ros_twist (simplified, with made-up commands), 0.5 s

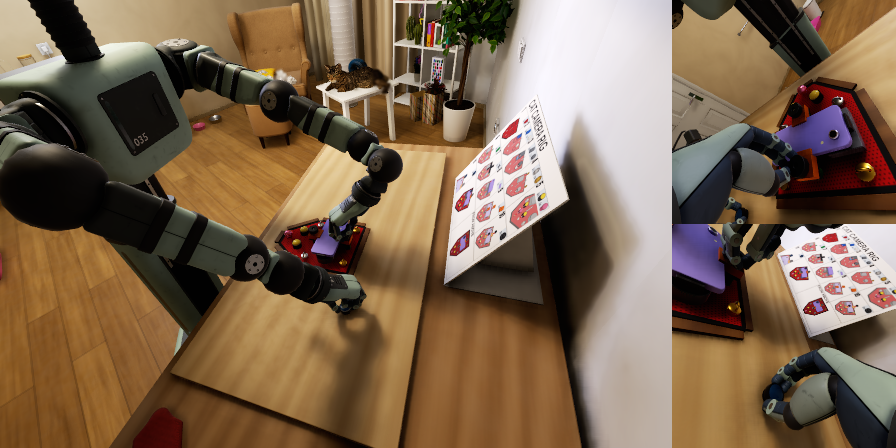R 579 -130 31, 0 1 -100, 77 64 0, 17, tips 12 23 104, 20 53 105, 5 54 105, -8 36 47. L 531 35 68, 0 0 -100, 85 53 0, 0, tips 5 -40 100, 21 -53 107, 5 -49 105, -8 -34 55. Base. Camera 743 -467 590, -32 68 -66, 94 33 -11

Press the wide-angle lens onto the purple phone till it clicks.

right_twist: {linear: {x: 0.000, y: 0.000, z: 0.000}, angular: {x: 0.00, y: 0.00, z: 0.00}}
right_gripper: {position: 0.003}
right_thumb: {thumb_x: 0.000, thumb_y: 0.000, thumb_z: 0.000}
right_index: {index_x: 0.000, index_y: 0.000, index_z: 0.000}
right_middle: {middle_x: 0.000, middle_y: 0.000, middle_z: 0.000}
right_ring: {ring_x: 0.000, ring_y: 0.000, ring_z: 0.000}
left_twist: {linear: {x: -0.003, y: -0.007, z: 0.003}, angular: {x: -0.01, y: 0.01, z: -0.02}}
left_gripper: {position: 0.016}
left_thumb: {thumb_x: 0.019, thumb_y: 0.021, thumb_z: 0.001}
left_index: {index_x: 0.000, index_y: 0.005, index_z: -0.002}
left_middle: {middle_x: 0.000, middle_y: 0.000, middle_z: 0.000}
left_ring: {ring_x: 0.000, ring_y: 0.000, ring_z: 0.000}
cmd_vel: {linear: {x: 0.000, y: 0.000}, angular: {z: 0.000}}
